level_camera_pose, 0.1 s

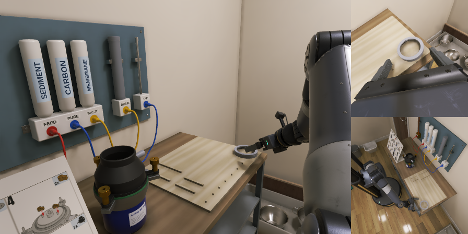R 326 386 812, -38 57 73, 89 0 46, 105. Base. Camera 457, -1 29 96, 100 4 0
R581596453462557573589500546105 B500500500

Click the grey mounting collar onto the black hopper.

R581596453462557573589500546110
